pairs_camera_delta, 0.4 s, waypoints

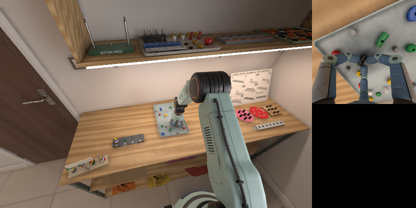R 156 165 906, 0 70 71, -75 -47 46, 18, tips 0 -19 132, 12 8 132, -15 9 132. Base. Camera 774, 0 -71 -71

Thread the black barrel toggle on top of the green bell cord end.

position x=-59 y=-13 z=-45 rotation rx=-0.4 ry=-9.6 rz=-9.6 grip=-15 thumb thumb_x=+0 thumb_y=+2 thumb_z=-1 index index_x=+0 index_y=-2 index_z=-1 middle middle_x=+2 middle_y=-2 middle_z=-1 | base forward=+0 left=+0 turn_left=+0.0
